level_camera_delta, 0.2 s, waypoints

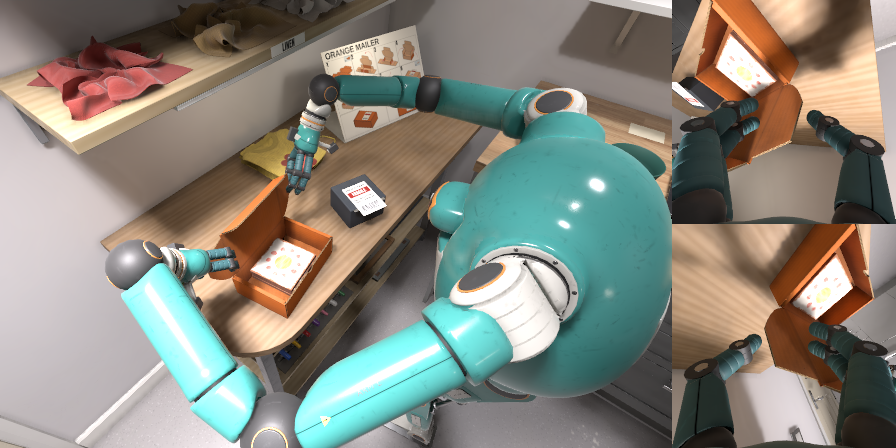R -104 620 673, -36 83 -42, 31 -32 -89, 52, tips 0 -34 145, 12 35 146, -12 35 146. L -241 620 411, 15 84 53, -92 31 -23, 53, tips 0 34 145, 12 -36 146, -12 -35 146. Base. Camera 1582, 1 76 65, 100 -2 0

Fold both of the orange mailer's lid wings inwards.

R493504491504500501487t500505500i500495500m500494500 L504504510500500503485t500494499i500506500m500506500 B500500500
